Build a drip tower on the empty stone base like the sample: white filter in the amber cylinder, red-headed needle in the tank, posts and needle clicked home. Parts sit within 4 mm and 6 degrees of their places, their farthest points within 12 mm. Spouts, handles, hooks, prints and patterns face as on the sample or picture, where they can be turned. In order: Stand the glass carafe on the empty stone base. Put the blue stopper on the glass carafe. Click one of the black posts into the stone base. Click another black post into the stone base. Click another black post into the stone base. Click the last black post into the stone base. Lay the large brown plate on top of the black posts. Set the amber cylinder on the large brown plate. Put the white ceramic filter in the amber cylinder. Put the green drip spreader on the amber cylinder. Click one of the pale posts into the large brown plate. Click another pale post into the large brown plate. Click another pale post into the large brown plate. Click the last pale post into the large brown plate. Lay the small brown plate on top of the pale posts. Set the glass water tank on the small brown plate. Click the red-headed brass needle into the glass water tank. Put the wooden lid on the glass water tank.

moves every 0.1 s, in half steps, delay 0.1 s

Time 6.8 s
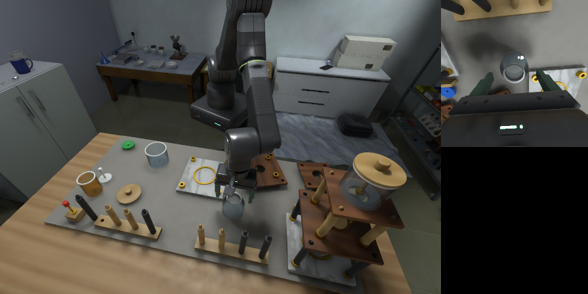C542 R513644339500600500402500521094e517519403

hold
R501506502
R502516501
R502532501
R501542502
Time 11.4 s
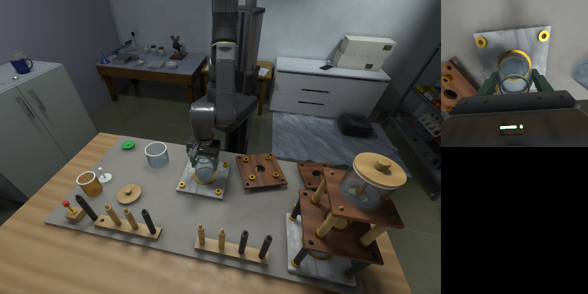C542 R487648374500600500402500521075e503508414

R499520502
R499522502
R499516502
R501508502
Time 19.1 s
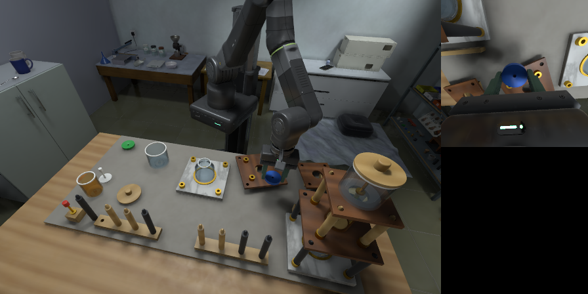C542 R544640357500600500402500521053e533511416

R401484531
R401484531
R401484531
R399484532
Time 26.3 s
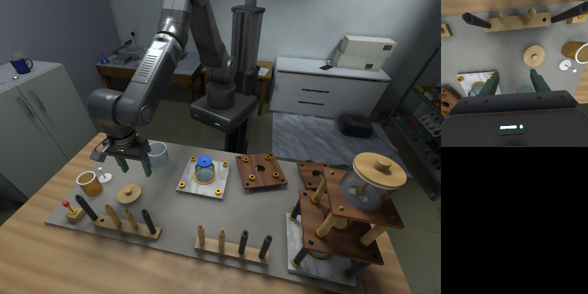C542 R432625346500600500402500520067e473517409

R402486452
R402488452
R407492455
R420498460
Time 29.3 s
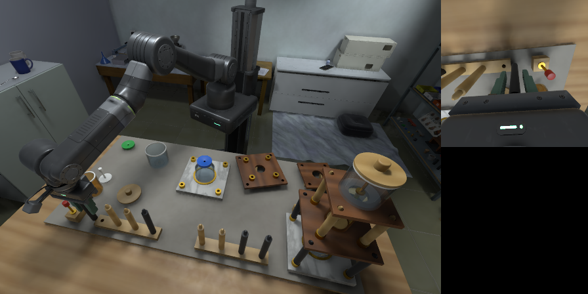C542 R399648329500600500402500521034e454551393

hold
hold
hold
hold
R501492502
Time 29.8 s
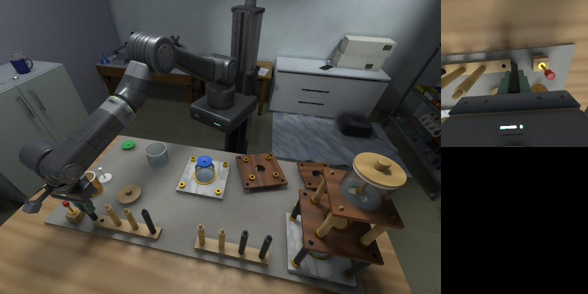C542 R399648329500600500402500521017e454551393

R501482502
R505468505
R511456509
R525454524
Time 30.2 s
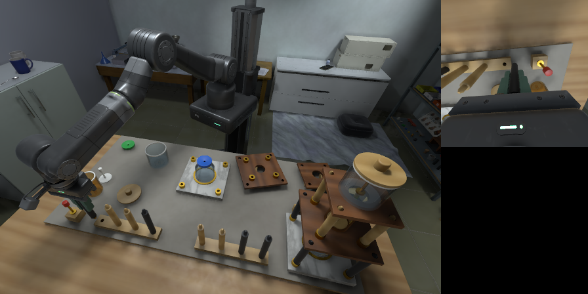C542 R400643330500600500402500521017e455546395

R545462542
R563472557
R574482567
R579490569
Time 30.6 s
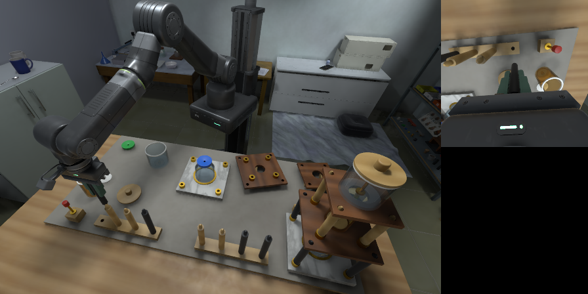C542 R412637340500600500402500521017e462530402

R582494571
R580494571
R580494573
R580494571
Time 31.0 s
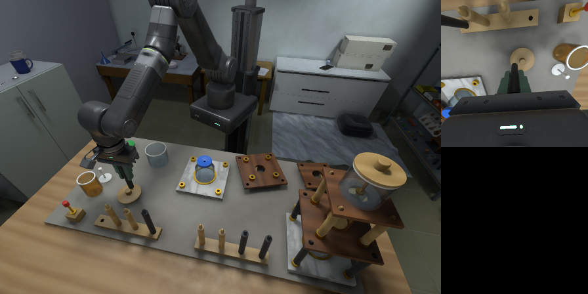C542 R429636356500600500402500521017e472516411

R580494571
R580494571
R580494573
R580494571
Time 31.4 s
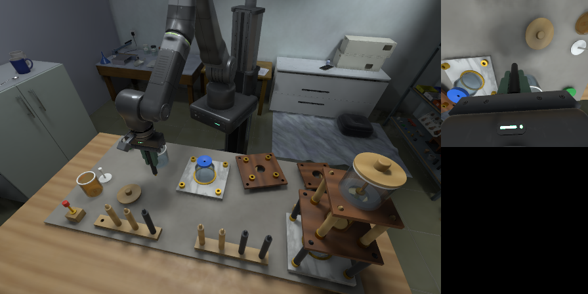C542 R447635371500600500402500521017e482506420

R580494571
R580494571
R580494571
R572500565
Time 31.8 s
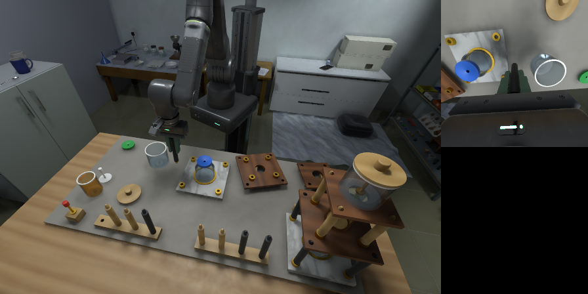C542 R464634386500600500402500521017e491498430

R560508554
R544514538
R525518522
R510516512
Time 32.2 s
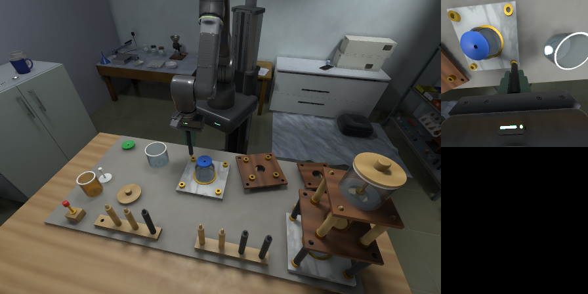C542 R473636394500600500402500520017e495496433

hold
R501502502
hold
hold
hold
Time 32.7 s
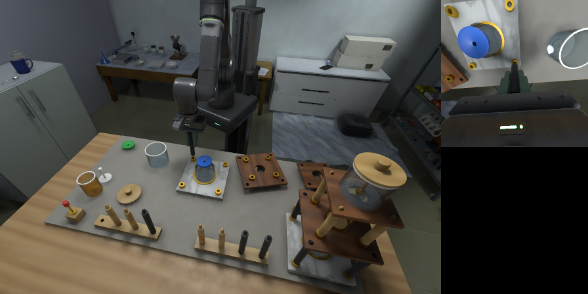C542 R474638395500600500402500521017e496497431

hold
R501502502
R501508502
R499512502
R499510502
R501510502
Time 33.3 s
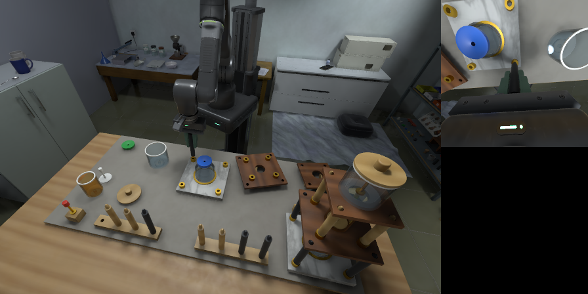C542 R474640395500600500402500520017e495498429

R501510502
R500510500
R501510502
R501510502
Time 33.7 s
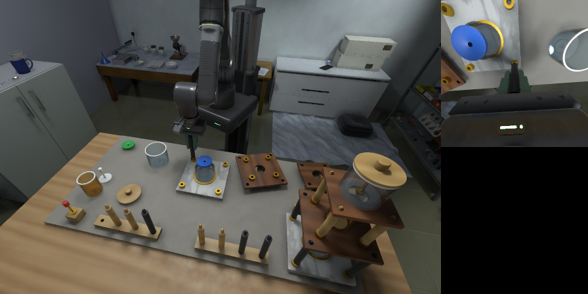C542 R474642395500600500402500521017e495500427

R501510502
R501512502
R501512502
R500516500
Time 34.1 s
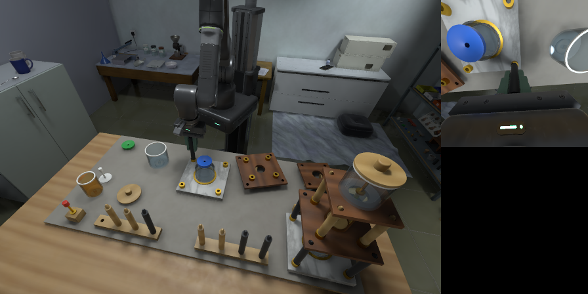C542 R474644395500600500402500521017e495500425

R500522500
R501526502
R501532502
R499500498
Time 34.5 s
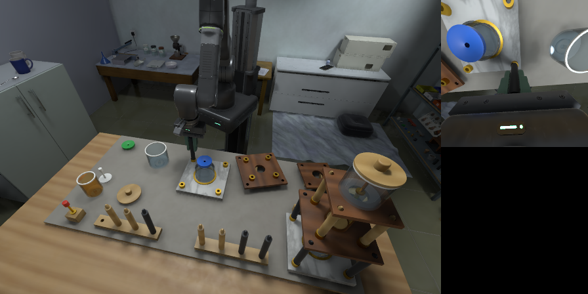C542 R474644395500600500402500521017e495501425

R500500500
hold
hold
hold
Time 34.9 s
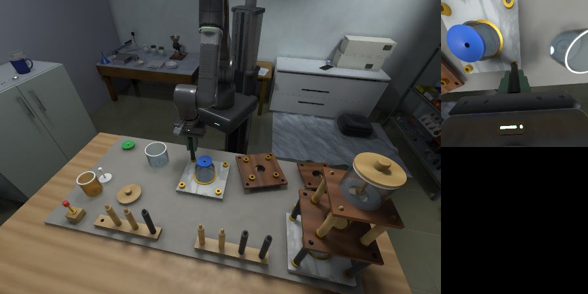C542 R474644395500600500402500520017e495500426

hold
R501498502
R501496502
hold
R501498502
hold
hold
R501498502500500500518
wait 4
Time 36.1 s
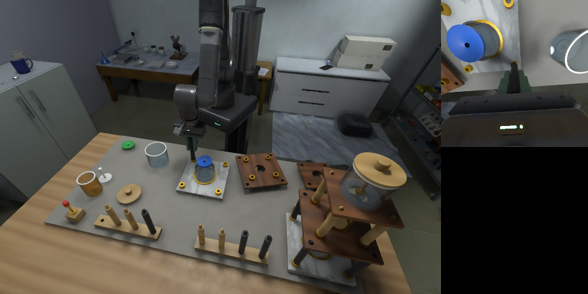C542 R474644395500600500402500520028e495500426

R501500502
R501494502
R501482502
R501460502
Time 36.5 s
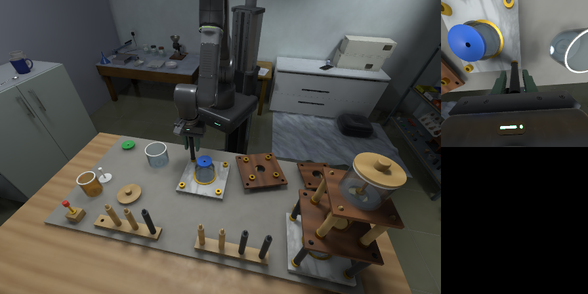C542 R474642395500600500402500520035e495499427

R502438499502500499500
R505418495
R511404487504500499500
R516410477504500499500
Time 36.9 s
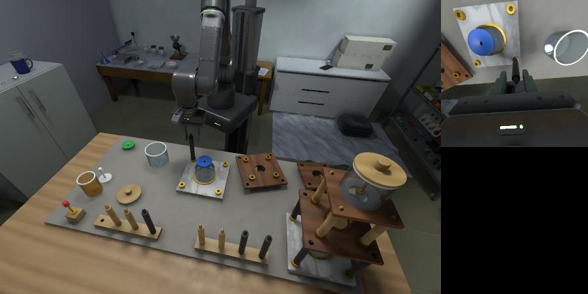C542 R475626393500600502402500521035e498492442

R522432467504500499500
R530460452506500498500
R541484437506500498500
R547500423506500498500
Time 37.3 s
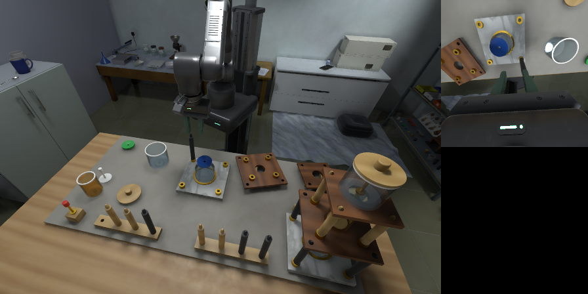C542 R481615383501600505402500521035e501492443

R553506413506500498500
R556506410506500498500
R558506409506500498500
R558506409506500498500
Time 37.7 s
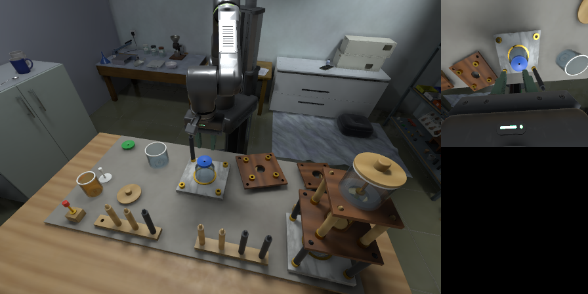C542 R493617364502599510402500521035e505499428

R557506407506500498500
R557504407504500499500
R558504409503500497500
R558504409505500496500
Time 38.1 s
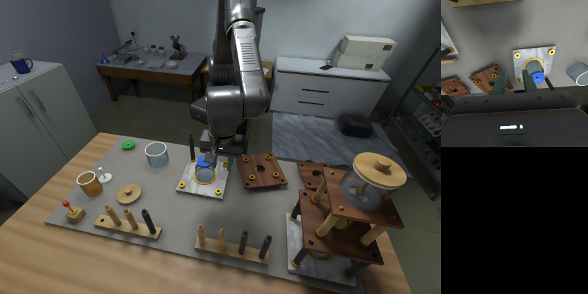C542 R506618343503599515402500521035e511509412

R558504409506500498500
R556504410506500498500
R558504409504500499500
R556506410504500499500
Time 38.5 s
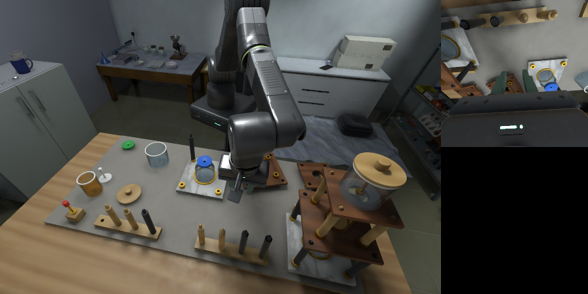C542 R518619323503598520402499520035e517525397

R558504409503500497500
R553508415503500497500
R546512425
R533518447
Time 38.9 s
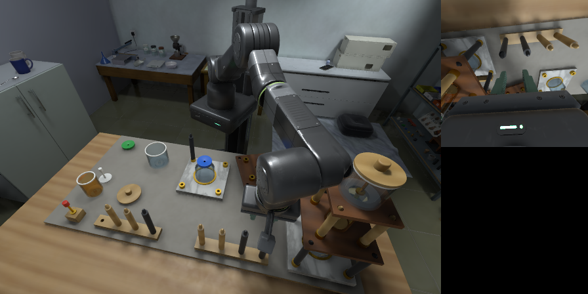C542 R530622305504597523402500520035e524549383

R517520472500502500500
R506516490
R502508499499500498500
hold
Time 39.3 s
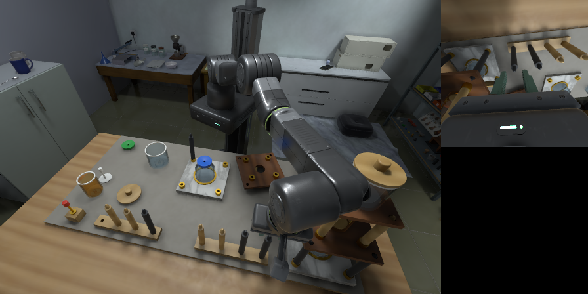C542 R532625301504597523402499521035e525558380

hold
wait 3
R499496502
hold
hold
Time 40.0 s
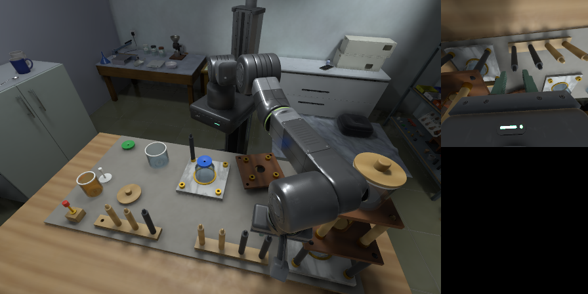C542 R532625301505597523402500521035e525558380

hold
R499504504
R497514505
R499526504
R499536504
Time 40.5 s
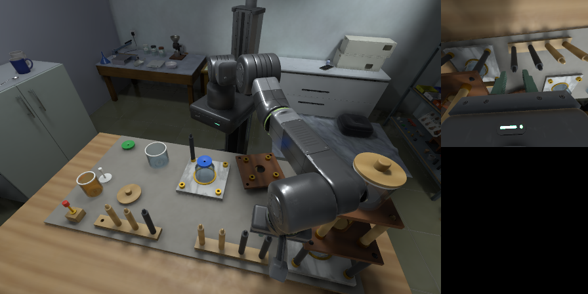C542 R532627301505597523402500521035e525559379

R499546504
R499550502
R499552502
R501548502
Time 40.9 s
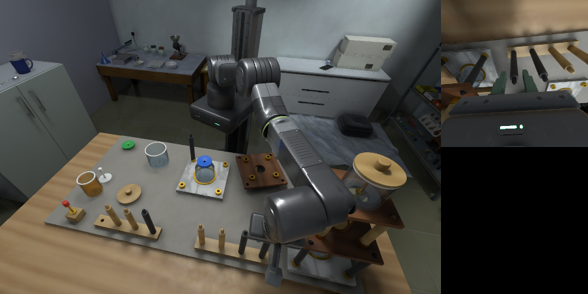C542 R532638301505597523402500521035e525562378

R501538502
R499530504
R499522502
R499514502
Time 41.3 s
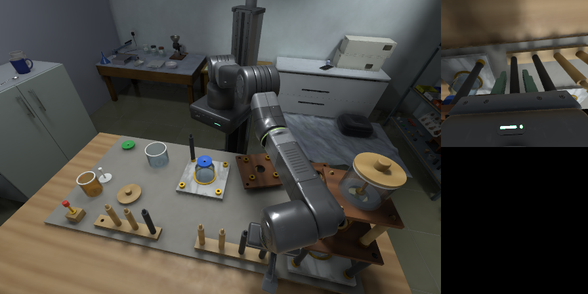C542 R532646301505597523402500521035e526566377

R501508502
hold
hold
hold
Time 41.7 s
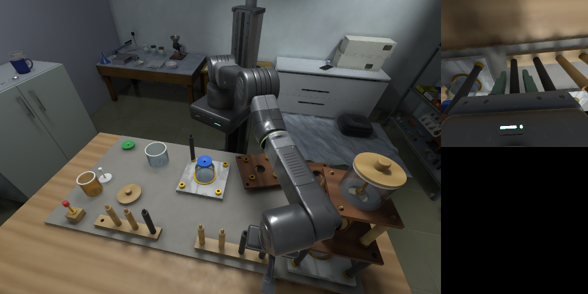C542 R532648301505597523402500521035e526567377

R499496502500500500465
hold
hold
hold
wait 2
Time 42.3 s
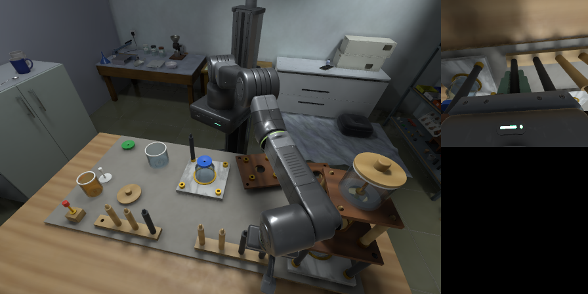C542 R532648301505597523402500521016e526567377

R499492504
R499480504
R498468509
R495464520
R490466540
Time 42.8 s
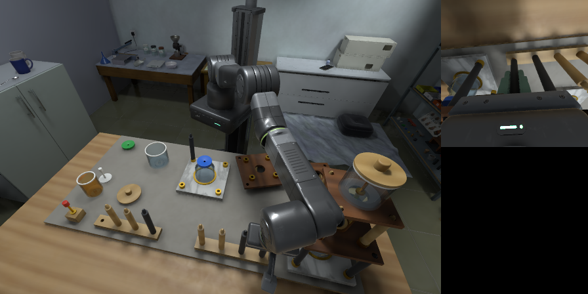C542 R532644302505597523402500521016e525561379

R482474563
R476482585
R471486599
R471488606
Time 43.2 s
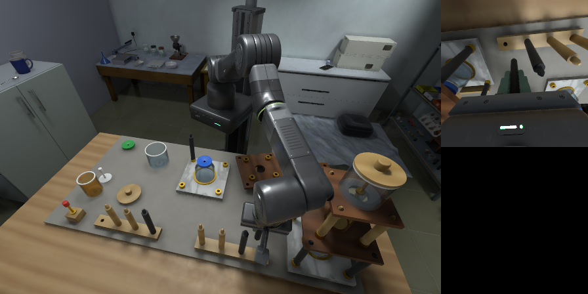C542 R528639316505597523402500521016e523539388

R472490607
R472490607
R470490608
R470490608
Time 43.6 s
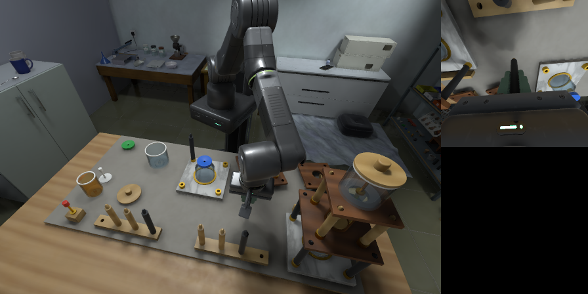C542 R522637338505597523402500521016e519522400

R470490608
R471490606
R471490606
R471490606
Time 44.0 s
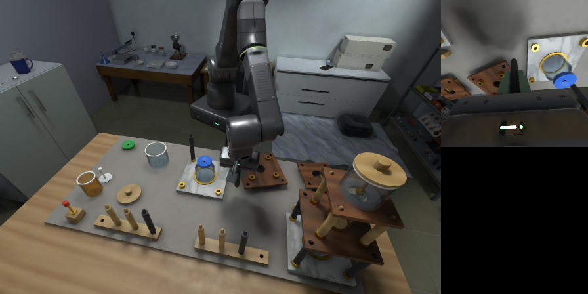C542 R516636358505597523402500521016e517512410

R469490606
R473494597
R477502583
R483510559
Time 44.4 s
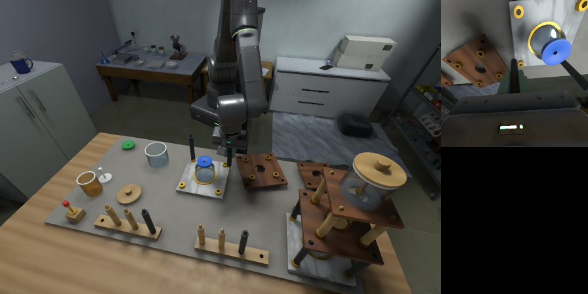C542 R510635382505597523402500521016e513502423

R491518534
R496516516
hold
hold
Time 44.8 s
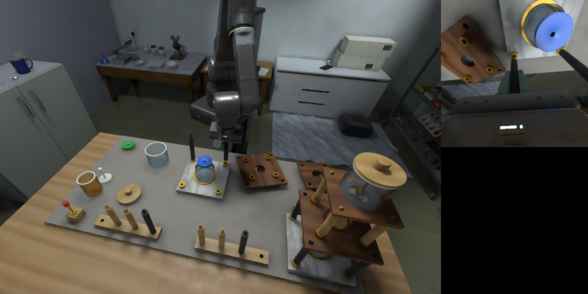C542 R508638389505597523402500521016e513502423

hold
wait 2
R500502500
hold
hold
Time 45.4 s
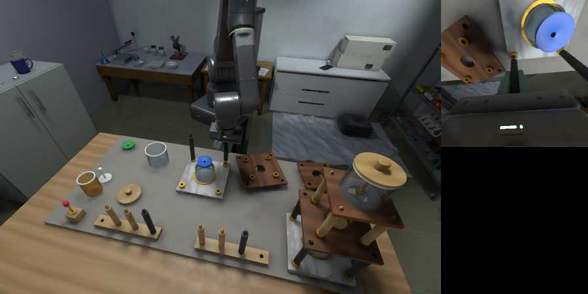C542 R508638388505597523402500521016e513502423

R499498502
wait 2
R499504502
R498508501
R498510501
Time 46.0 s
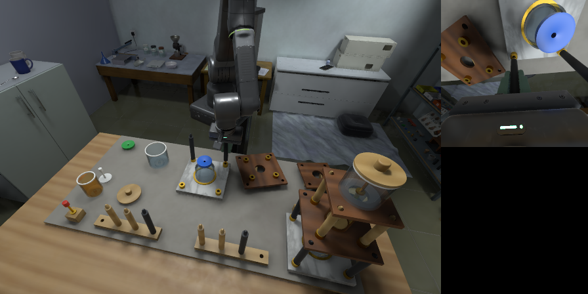C542 R508639388505597523402500521016e513503422

R498510501
R499510502
R499510502
R501510502
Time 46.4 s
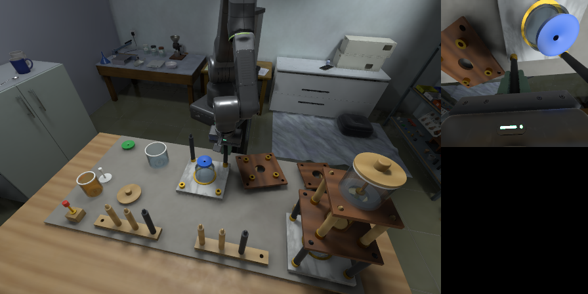C542 R508641388505597523402500521016e513504420

R501510502
R499510502
R499510502
R499510502
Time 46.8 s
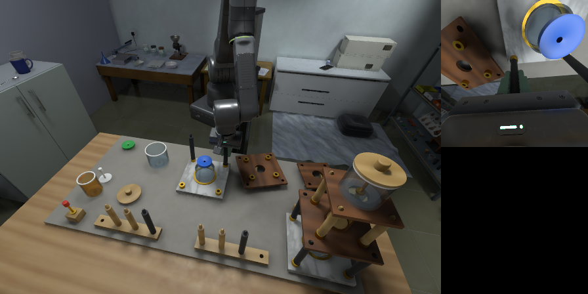C542 R508644388505597523402500521016e513505418

R499516502
R499518502
R499524502
R499528502
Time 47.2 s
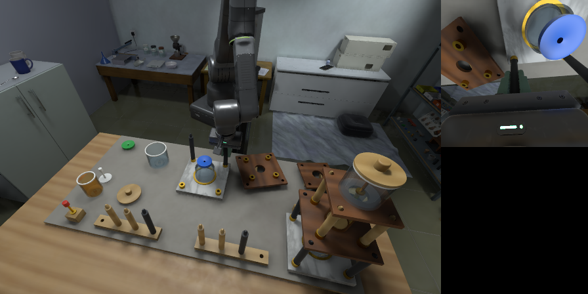C542 R508644388505597523402500521016e513506417

R499534502
R499500498
R498500501
hold
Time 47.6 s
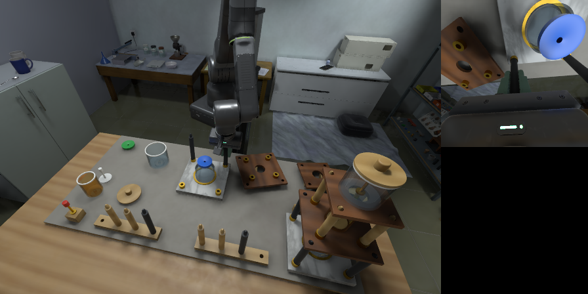C542 R508644388505597523402500521016e513506418

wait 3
R497498505
R497496505
hold
R499498502
hold
hold
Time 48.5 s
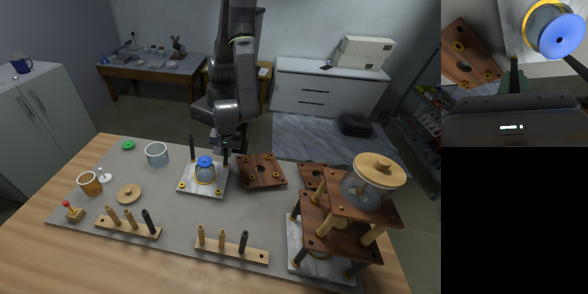C542 R508644388505597523402500521016e513505418

R499498502500500500518
hold
hold
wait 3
R501494502
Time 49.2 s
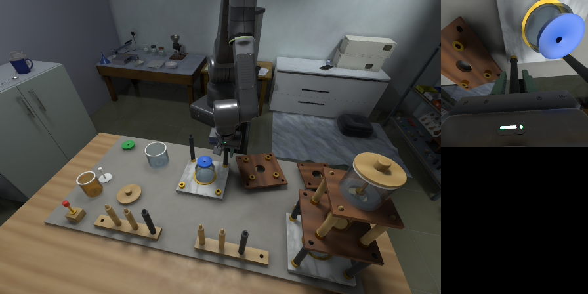C542 R508644388505597523402500521034e513505418

R499484502
R498466501498500501500
R498446501
R495426497496500501500
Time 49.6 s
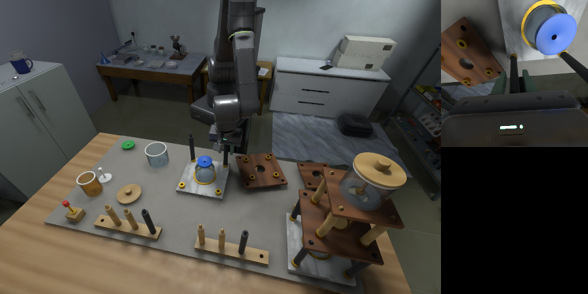C542 R508637388505597523402500521034e512501424

R489410491494500502500
R483412482494500502500
R476426473496500501500
R467450463496500501500
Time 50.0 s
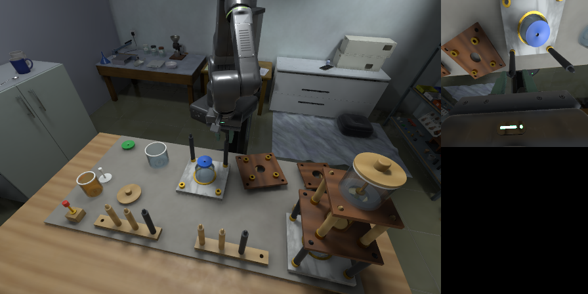C542 R505621385504598519402500521034e510496435

R460476453496500501500
R451494443496500501500
R442502431494500502500
R435506422492500502500
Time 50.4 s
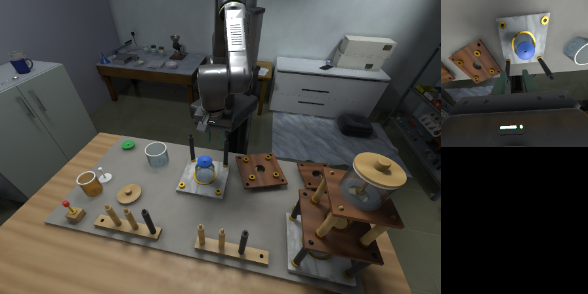C542 R496616374503599516402500521034e506496433

R432506419492500502500
R433506421492500502500
R433506421490500503500
R433506421490500503500
